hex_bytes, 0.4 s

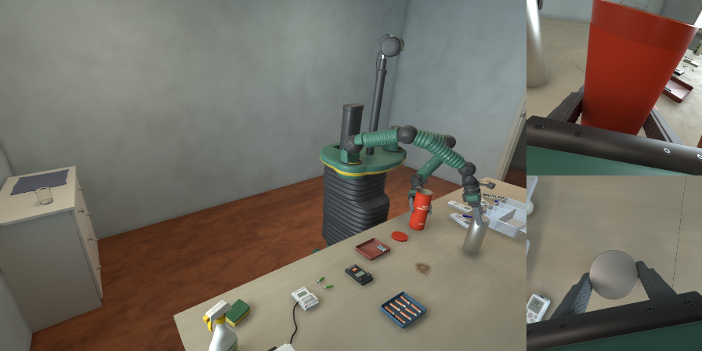R 1050 784 1197, 33 91 -26, -61 -1 -79, 70. L 882 861 1403, -28 31 -91, -95 0 30, 78. Base. Camera 981, -1 41 91, 100 2 0

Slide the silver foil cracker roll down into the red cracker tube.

9037FE4AD84F81580C629800800800800800800502800800800
